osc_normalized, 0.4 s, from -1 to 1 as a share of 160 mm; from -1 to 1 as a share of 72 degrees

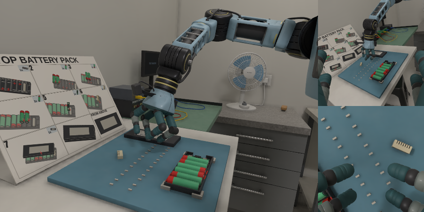R 528 -32 66, 28 25 -93, 65 -76 -1, 36, tips 19 -26 110, 19 26 110, -19 26 110, -19 -26 110. L 312 329 289, 35 -94 -7, -91 -32 -26, 112, tips 19 66 131, 19 -66 131, -19 -66 131, -19 66 131. Base. Camera 474 488 276, 5 -97 -22, -100 -6 4

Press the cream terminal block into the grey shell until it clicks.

[0.392, -0.035, -0.110, -0.044, 0.087, -0.221, 0.36, 0.000, 0.000, 0.000, 0.000, 0.000, 0.000, 0.000, 0.000, 0.000, 0.000, 0.000, 0.000, 0.001, 0.002, -0.001, 0.000, 0.000, 0.000, -1.00, 0.000, 0.000, 0.000, 0.000, 0.000, 0.000, 0.000, 0.000, 0.000, 0.000, 0.000, 0.000, 0.000, 0.000, 0.000]
